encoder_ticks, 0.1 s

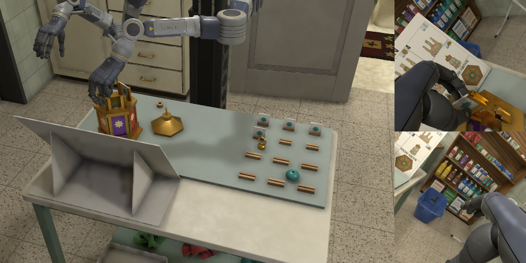R joints 95 32 -44 113 66 -80 -29, 421 -431 1004, 42 5 -90, 90 9 43, 96, tips 15 -12 123, 21 106 124, 4 106 125, -13 107 122, -28 104 102. L joints 2 95 -91 62 68 -58 43, 623 -102 1019, 7 -4 -100, -90 42 -8, 18, tips 15 -31 124, 24 -63 125, 6 -64 125, -10 -41 59, -22 -40 55. Torso joints 569. Base. Camera 1598 582 1813, -73 -27 -63, -35 94 1
3134,2411,1546,3331,2796,1143,1720,96,15,-12,123,21,106,124,4,106,125,-13,107,122,-28,104,102,2068,3126,1008,2752,2826,1390,2535,18,15,-31,124,24,-63,125,6,-64,125,-10,-41,59,-22,-40,55,569,0,0,2048

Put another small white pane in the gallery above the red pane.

3134,2411,1546,3331,2796,1143,1720,96,15,-12,123,21,106,124,4,106,125,-13,107,122,-28,104,102,2068,3126,1008,2752,2826,1390,2535,20,15,-30,124,24,-64,125,6,-65,125,-10,-40,63,-22,-40,56,569,0,0,2048
